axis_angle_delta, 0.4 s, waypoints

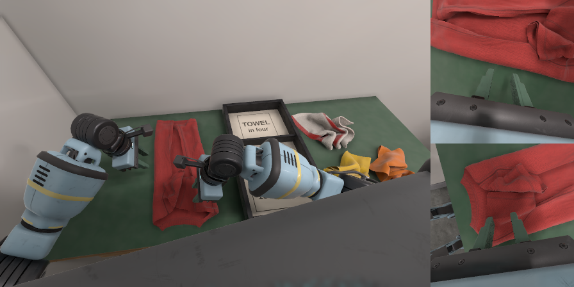R 376 -30 859, 11 36 -93, 99 -15 6, 32. L 522 108 871, 20 -26 -95, -97 10 -23, 33. Base. Head -15 52. Camera 130 -19 1398, 59 -16 -79, -26 -97 0

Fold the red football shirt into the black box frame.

right position: 0.9 2.3 -1.1; rotation: 0.16 0.97 0.20 4.3
left position: 8.0 2.9 1.2; rotation: 0.38 -0.91 0.15 10.6; gripper: 3.5
